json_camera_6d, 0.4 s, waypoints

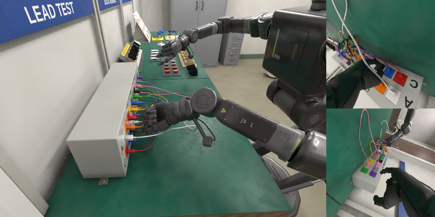R -25 -266 888, -93 31 17, 3 56 -83, 39, tips 15 21 124, 29 110 121, 6 40 64, -10 37 59, -22 37 55. L -76 64 522, -94 32 -14, 14 -2 -99, 0, tips 33 -78 95, 28 -109 122, 5 -41 64, -10 -38 58, -22 -38 54. Base. Camera 431, -2 -83 -56
{"right": {"position": [-0.025, -0.266, 0.888], "rotation": [0.355, 0.766, 0.536, 0.034, 0.563, -0.826], "gripper": 0.039, "thumb": [0.015, 0.021, 0.124], "index": [0.029, 0.110, 0.121], "middle": [0.006, 0.040, 0.064], "ring": [-0.010, 0.037, 0.059], "little": [-0.022, 0.037, 0.055]}, "left": {"position": [-0.076, 0.064, 0.522], "rotation": [0.317, 0.948, 0.022, 0.136, -0.022, -0.990], "gripper": 0.000, "thumb": [0.033, -0.078, 0.095], "index": [0.028, -0.109, 0.122], "middle": [0.005, -0.041, 0.064], "ring": [-0.010, -0.038, 0.058], "little": [-0.022, -0.038, 0.054]}, "base": [0.000, 0.000, 0.000]}

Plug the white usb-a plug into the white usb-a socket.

{"right": {"position": [-0.027, -0.265, 0.888], "rotation": [0.357, 0.765, 0.536, 0.034, 0.563, -0.826], "gripper": 0.039, "thumb": [0.015, 0.022, 0.124], "index": [0.029, 0.110, 0.121], "middle": [0.005, 0.041, 0.064], "ring": [-0.010, 0.038, 0.059], "little": [-0.021, 0.037, 0.055]}, "left": {"position": [-0.078, 0.064, 0.521], "rotation": [0.312, 0.950, 0.029, 0.174, -0.027, -0.984], "gripper": 0.000, "thumb": [0.033, -0.078, 0.094], "index": [0.026, -0.105, 0.123], "middle": [0.005, -0.040, 0.064], "ring": [-0.010, -0.037, 0.058], "little": [-0.022, -0.038, 0.054]}, "base": [0.000, 0.000, 0.000]}
